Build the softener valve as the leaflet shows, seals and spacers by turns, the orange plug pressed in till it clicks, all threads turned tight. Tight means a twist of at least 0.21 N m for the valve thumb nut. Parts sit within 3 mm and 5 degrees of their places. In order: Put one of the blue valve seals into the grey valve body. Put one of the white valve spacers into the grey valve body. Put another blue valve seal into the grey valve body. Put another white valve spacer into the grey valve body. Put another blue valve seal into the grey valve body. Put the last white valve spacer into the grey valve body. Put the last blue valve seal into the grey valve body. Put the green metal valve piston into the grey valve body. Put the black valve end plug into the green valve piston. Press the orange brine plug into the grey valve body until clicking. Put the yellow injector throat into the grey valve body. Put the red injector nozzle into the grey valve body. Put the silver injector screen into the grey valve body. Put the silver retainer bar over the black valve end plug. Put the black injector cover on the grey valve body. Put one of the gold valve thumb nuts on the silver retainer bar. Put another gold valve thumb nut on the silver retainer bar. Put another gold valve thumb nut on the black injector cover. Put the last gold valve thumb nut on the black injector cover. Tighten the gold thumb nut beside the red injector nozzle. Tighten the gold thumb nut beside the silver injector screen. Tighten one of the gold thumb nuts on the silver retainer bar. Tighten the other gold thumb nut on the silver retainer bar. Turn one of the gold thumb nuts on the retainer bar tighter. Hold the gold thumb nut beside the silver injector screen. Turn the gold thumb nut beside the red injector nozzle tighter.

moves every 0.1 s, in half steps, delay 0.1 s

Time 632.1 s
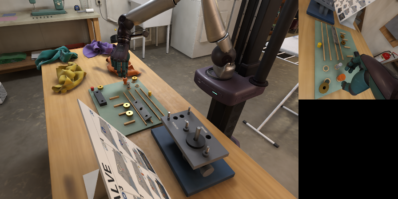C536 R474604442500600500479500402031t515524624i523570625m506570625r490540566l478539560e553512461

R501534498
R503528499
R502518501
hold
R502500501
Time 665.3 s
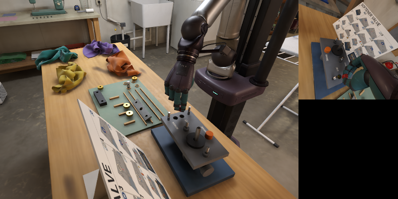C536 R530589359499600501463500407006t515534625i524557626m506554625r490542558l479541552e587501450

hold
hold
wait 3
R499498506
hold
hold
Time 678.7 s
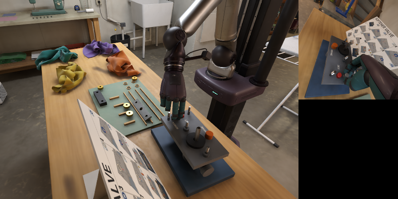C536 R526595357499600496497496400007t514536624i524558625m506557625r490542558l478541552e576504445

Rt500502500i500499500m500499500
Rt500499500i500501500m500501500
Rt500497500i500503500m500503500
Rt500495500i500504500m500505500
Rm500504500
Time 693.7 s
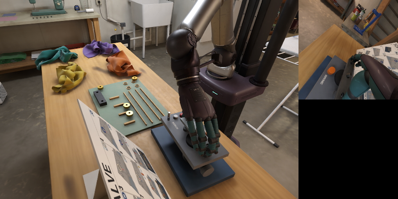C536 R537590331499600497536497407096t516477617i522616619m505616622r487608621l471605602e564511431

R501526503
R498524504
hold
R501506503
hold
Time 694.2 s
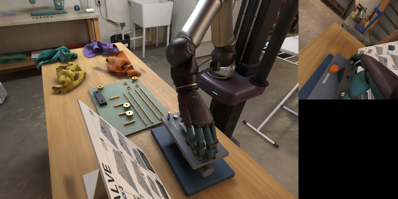C536 R537595331499600497536497407096t516477617i522616619m505616622r487608621l471605602e563512430

hold
hold
Rt502503502i499494503m500494502
Rt501500500i500500501m500500501
Rt500498499i500502498m500502498r500502499l500502498
Rt500497498i500504497m500504497r500505497l500504497
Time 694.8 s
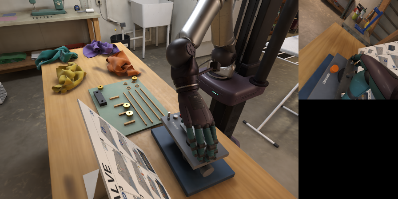C536 R537595331499600497536497407096t517476617i522617619m504616622r487608621l471605602e563512430

Rt501492495i500504495m500511491r500511493l500512490
Rt498493494i500507493m500508492r500514490l500513490
Rt497497497i500504496m500504495
Rt498501500m500499500r500506495
Rl499504496
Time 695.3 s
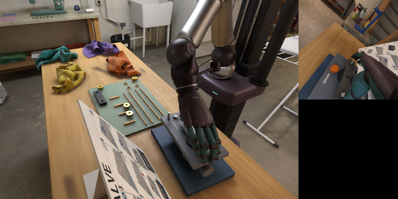C536 R537595331499600497536497407096t516468612i522623613m504626613r487621613l472614595e563512430

Ri499499501
hold
Rm500499500
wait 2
R501478503
R501460503
R501444503
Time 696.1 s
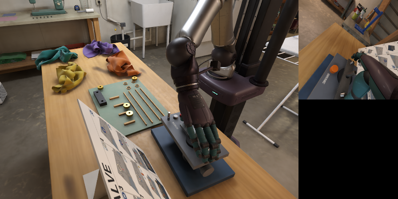C536 R537594331499600497536497407096t515470613i521623613m504624614r487624610l471619591e564512430

R501444503
R501460503
hold
hold
hold
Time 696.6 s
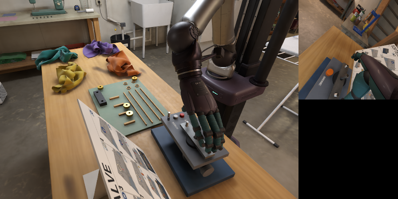C536 R537585331499600497536497407096t515470613i521623613m504624614r487624610l471619591e566511432

hold
Rt500502501i501498502m500499500r500498501
Rt501507505i502493506m500495504r500480506l500494505
Rt502512508i502488509m501489508r501436497l502463515
Rt499515508i502487508m502486509r502424471l506430499
Rt500511506i501489506m502488507r502444454l507431466
Rm501493504r502478464l505462454
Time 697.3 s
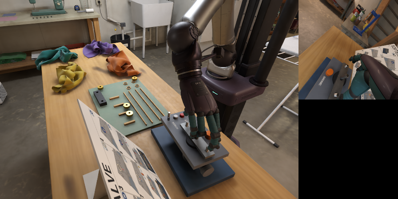C536 R537585331499600497536497407096t516483621i523610622m506611623r488551596l475561601e566511432

Rt500503501l502490472
hold
Rt499500500r500500498l500500498
Rr500500498l500500498
R501490503r500500498
R501484503r500500498l500500498
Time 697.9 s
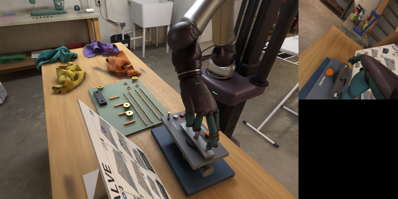C536 R537585331499600497536497407096t515487623i524606624m506607625r490540569l479539562e566511432

R501484503r500500498
Rr500500498
hold
hold
R493474510500504500500t500505501i500492501m500494500
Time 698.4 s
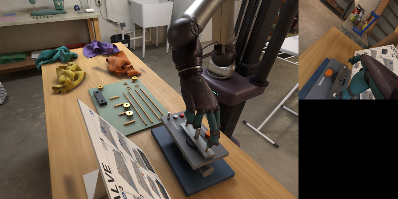C536 R537583331499600497536497407096t515488623i524606624m506607625r490540567l478539560e566510432

R480454521500510500500t500512501i500485501m500488500
R451460547500522500500t500512501i500486501m500488500
R426488570501532498500t500513500i500488500m500488500
R409514586501538498500t500512500i500488500m500488500
R405526591501540498500t500513500i500489500m500488500
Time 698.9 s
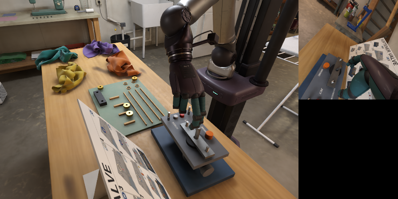C536 R528578340499600497522498403071t515503624i523587626m506591625r490540567l478539560e568508437

R405530591500542500500t500513500i500489500m500488500
R403532590500542500500t500511500i500495500m500489500
R403532590500542500500t500503500i500495500m500495500
R402534592500540500500t500502500m500496500
R402532592500540500500
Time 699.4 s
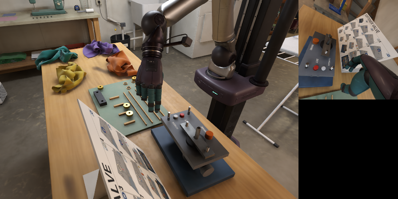C536 R506585359499600497490497400042t515518624i523575626m506575625r490540567l478539560e568506444

R404534592500540500500t501508499i500496499m500495499r500501498l501501498e485504503
R403532590502542501500t500502500i500499500m500498500r500501499l501500500e482506500
R405534591503542499500i500501500m500501500e478510500
R403532590503542499500r500500501l500500501
R403532590500542500500
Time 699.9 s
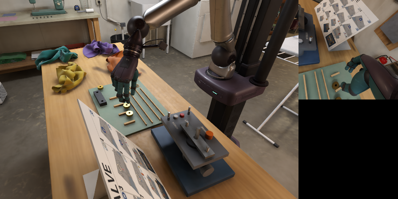C536 R486592377499600498463498407036t515521624i523572625m506572625r490541566l479539559e565507445

R403532590500542500500t500499500
R403532590500542500500
R403532590502540501500
R406534589502540501500
R411532583502542501500
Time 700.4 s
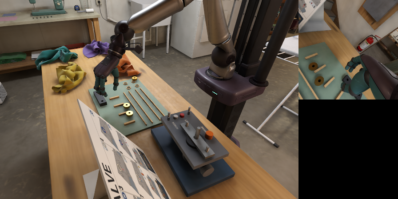C536 R462601399500600499433499426039t515520624i523574625m506574625r490540566l479539559e556512445

R419530576500542500500
R437530558500538500500
R456530543502534501500
R478522522502522501500
hold
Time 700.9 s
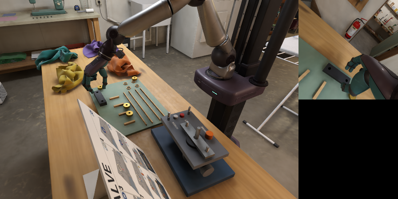C536 R447608413500600500414500449039t515520624i523574625m506574625r490540566l479539559e547517443

hold
hold
R502498501
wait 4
R503514499
R504530500
R504538502
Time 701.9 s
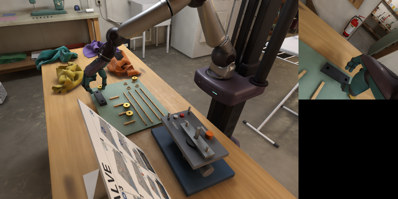C536 R446609413500600500413500451039t515520624i523574625m506574625r490540566l479539559e547518442

R501530503
R502518501
hold
hold
hold
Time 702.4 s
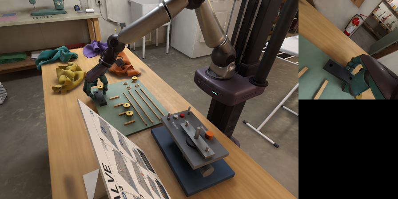C536 R446615413500600500413500451039t515520624i523574625m506574625r490540566l479539559e544520442

Rt500505500i500495500m500495500
hold
Rt500505500i500495500m500495500
Rt500504500i500495500m500495500
Rt500504500i500495500m500495500
Rt500499500i500499500m500498500
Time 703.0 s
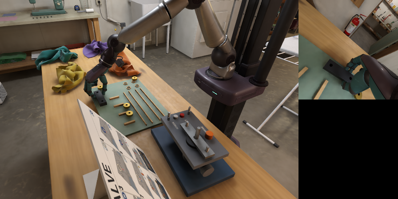C536 R446615413500600500413500451029t515525624i523569625m506569625r490540566l479539559e545520442

Rt500506499i500498499m500498499r500500499
Rt501514496i499495498m500495497r500500497l500500498
Rt502519495i499492498m500493497l501500497
Rr500500497
Ri499491498m499492498r500500497l501501497
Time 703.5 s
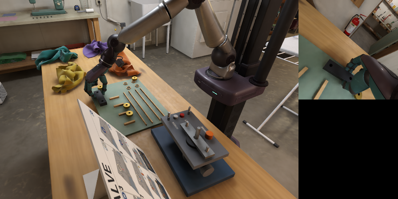C536 R446616413500600500413500451025t515527624i524567625m507567625r490540564l479539557e545520442

Rr500500497
Rm499492497r500500497l500500498
Rr500500497l500500498
R502496501
R508480497500494500500r500501497l500501498
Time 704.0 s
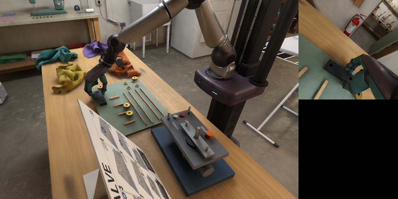C536 R446615413500600500413500451025t515526624i524567625m506566625r490540559l479540554e544520442

R517464488500488500500
R542452470500474500500e529476508
R567450451500464500500r500501499l500501499e538470513
R586452436500456500500e546466516
R593454433500452500500e546468516
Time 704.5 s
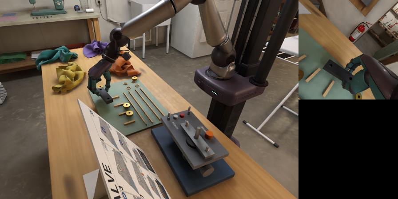C536 R454607407500600500422500437025t515526624i523567625m506566625r490542557l478541552e549516444

R596458430498452499500t501517496r499501499
R597458428498452499500
R597458428498452499500
R597458428500452500500
R596458430500452500500
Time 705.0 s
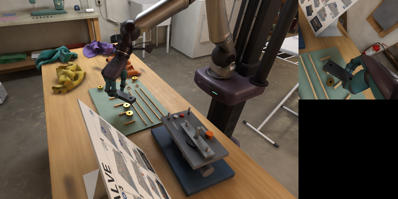C536 R476598391499600500451500413025t515526624i523567625m506566625r490542556l478542551e559509447

R597458428501452498500
R596458430499452497500
R596458430499452497500
R596458430498452499500
R599458429500452500500
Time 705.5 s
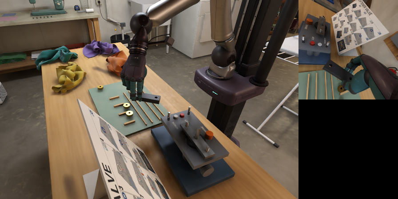C536 R497589375500600500486500401025t515526624i523567625m506566625r490542556l478542551e566506448

R598458431500452500500
R595460432500452500500
R585468438498454499500
R575484446501454498500
R553504462501462498500
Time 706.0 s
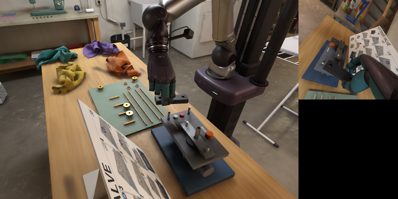C536 R516582360499600500519500402025t515526624i523567625m506566625r490542556l478542551e569506446

R534522477500472500500
R517522493498484499500t500517495m500493498r500501500
R507512499
hold
hold
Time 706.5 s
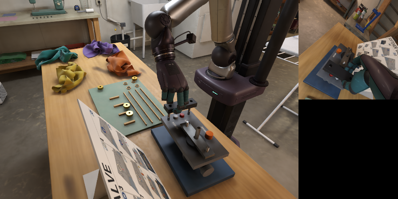C536 R524584355500600500539500408025t514527624i523567625m506567625r490543556l478542551e565508443

hold
R499504502502502496500
R498508504503504495500
R498512504
R499512502
R501516503
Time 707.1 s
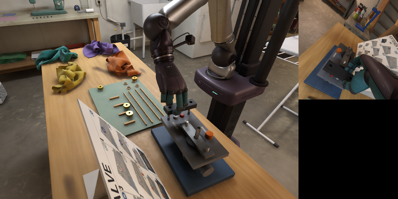C536 R523586355502600501537500407025t514527624i523567625m506567625r490543556l478542551e564508442

R501518503
R501520503
R501516503
R501510503
hold
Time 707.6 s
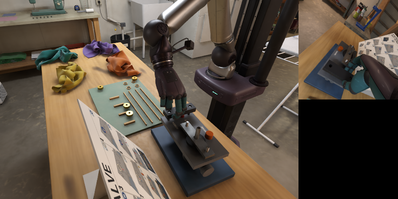C536 R523590355502600501537500407025t514527624i523567625m506567625r490543556l478542551e563509442

R501500503t503517495m500492497
hold
hold
hold
R501496503
R501498503
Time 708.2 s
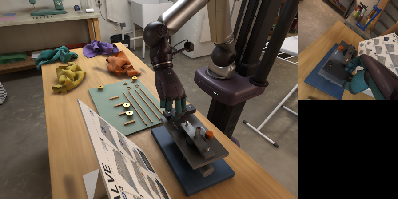C536 R523591355502600501537500407025t515527624i524567625m507567625r490543556l478542551e563509441

R501504503e504500493
R501508503
R501512503
R501512503
R501512503
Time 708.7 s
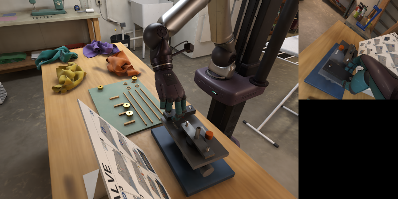C536 R523592355502600501537500407025t515527624i524567625m507567625r490543556l478542551e563509441

R501512503
R501508503
R501504503
hold
hold
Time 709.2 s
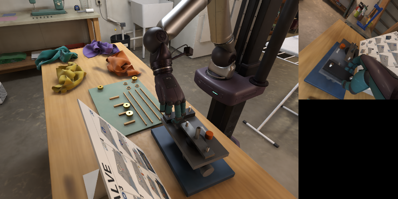C536 R523595355502600501537500407025t515527624i524567625m507567625r490543556l478542551e562509440

hold
Rt501516496
Rt501508498i500496499m500496499
Rt500499500i500501500m500501500
Rt500498500i500503500m500503500
Rt500496500i500504500m500504500
Ri500504500m500504500
Rr500499501l500500501
Rr500498503
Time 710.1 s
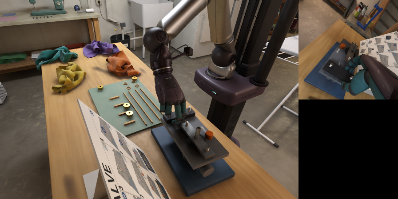C536 R523595355502600501537500407033t515523624i524571625m507571625r490543556l478542551e562510440

Rr500499503l501498505
Rr500499506l500499503
Rr500499505l501497504
Rr500500504l501498503
Rr500500502l501499503
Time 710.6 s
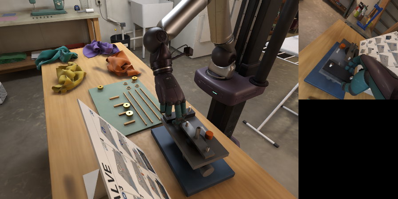C536 R523595355502600501537500407035t515522624i524572626m507572625r490541563l478539556e562510440

Rr500500502
hold
R501482503l500500501
R501456503r500500501
R485434512500506500500
R463428528499518502500
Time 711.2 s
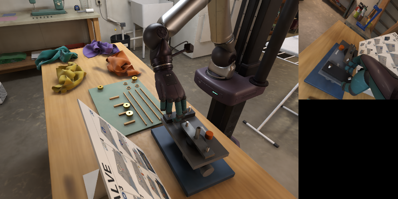C536 R523591355502600501537500407035t515522624i524572626m507572625r490541566l478538559e563509441

R435458548499530502500
R420502560499540502500
R410540567500544500500
R407556569500548500500
R407560569499548502500
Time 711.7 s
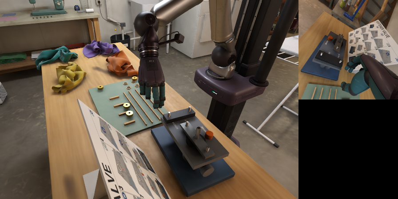C536 R508588366502600500511500401035t515522624i524572626m507572625r490541566l478538559e565507445

R407562567501548503500
R415562562501548503500
R425562556501546503500
R444560543501542503500
R466556528498534504500
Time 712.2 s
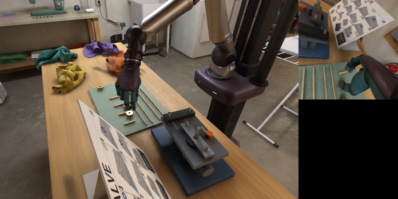C536 R490601378501600500478501402035t515522624i524572626m507572625r490541566l478538559e559509446

R486544515499522502500
hold
hold
hold
R500502500
R497514501
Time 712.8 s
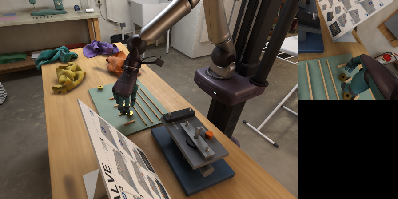C536 R485609382500600500463500407035t515522624i524572626m507572625r490541566l478538559e557511446

R497528501
R497534501
R500530500
R502518501
hold
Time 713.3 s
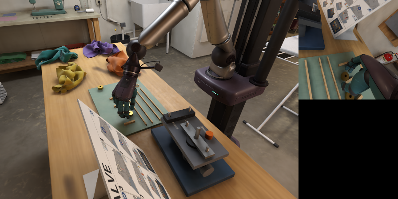C536 R484615381500600500463500407035t515522624i524572626m507572625r490541566l478538559e554513445

hold
hold
Rt500505500i500494500m500495500
hold
Rt500505500i500494500m500495500
Rt500504500i500494500m500495500
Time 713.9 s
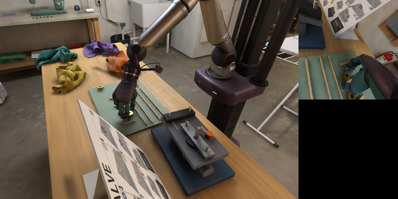C536 R485616381500600500463500407028t515525624i524568626m507568625r490541566l478538559e553513445

Rt500504500i500494500m500495500
Rt500499500i500499500m500495500
Rt500502499i499497499m500499499
Rt501508498i499496498m499498498r500500499l500501499
Rt501511498i499495499m499498499r500500497l501501497
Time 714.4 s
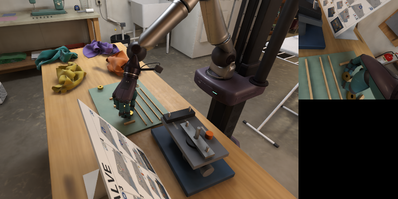C536 R485616381500600500463500407023t515526625i524564626m507563626r490541566l478538559e553513445

Rm500497499
Ri499495499m500497499r500500497l501501497
Ri499494498r500500497
Rm500496499l500500498
Rr500500497l500500498
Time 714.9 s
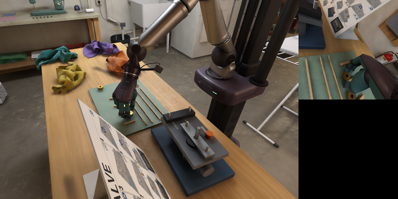C536 R485616381500600500463500407021t515528624i524564626m506564625r490541562l479540555e553513445

Rl500500498
Rt501510497r500501497l500501498
R502494501r500501497l500501498
R502476501
R502452501
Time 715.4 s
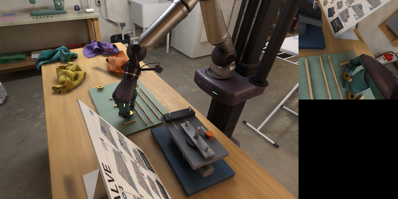C536 R485615381500600500463500407021t515528624i524564626m506564625r490542557l478541552e553513445

R502420501t501509498r500501499l500501499
R506396496
R521386481
R540394462
R561420437
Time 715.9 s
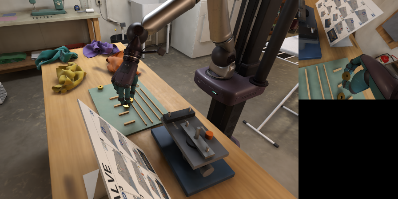C536 R486599380500600500463500407021t515528624i524564626m506564625r490542556l478542551e562508446

R576446422
R586464411
R589470408e544492475
R589472408
R589472408
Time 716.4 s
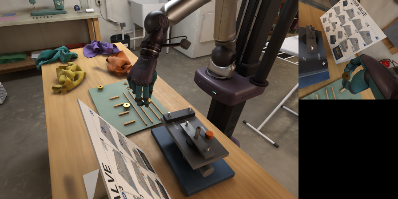C536 R504585361500600500463500407021t515528624i524564626m506564625r490542556l478542551e573505443

R587472408
R589474408
R589474408
R589474408
R588474410
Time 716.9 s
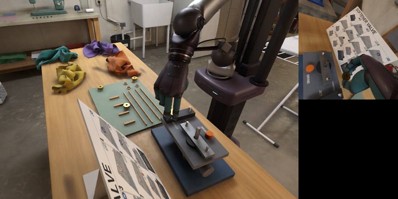C536 R521580342500600500463500407021t515528624i524564626m506564625r490542556l478542551e579505437

R587480412
R577498423
R564518436
R540536462
R521542481
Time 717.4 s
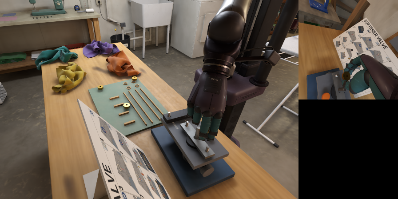C536 R540579322500600500463500407021t515528624i524564626m506564625r490542556l478542551e583507428

R506532496
hold
hold
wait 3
R500498504
hold
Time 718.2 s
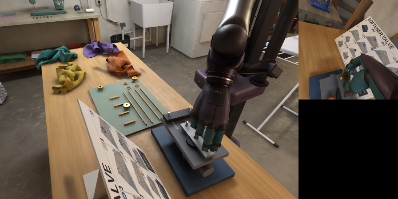C536 R542585320500600500463500407021t515528624i524564626m506564625r490542556l478542551e583508425

hold
hold
R501502503499500502500
R501506503497500501500
R501510503
R501514503
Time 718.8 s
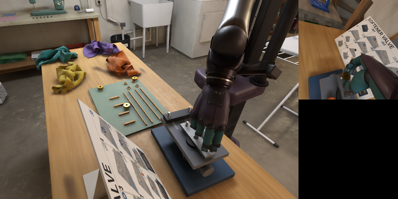C536 R542585320500600499463499407021t515528624i524564626m506564625r490542556l478542551e583508425

R501518503t500509498m500495498r499501499
R501518503
R501512503
hold
hold
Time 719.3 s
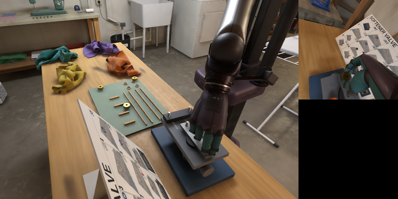C536 R542589320500600499463499407021t514528624i524564625m507563625r490543556l478542551e583509425

Rt501508498m499496498
hold
Rt501506499i500496499m500497499r500500501
Rt500502500i500499500m501499500r500500501
Rt500499500i500501500m501501500r500500499
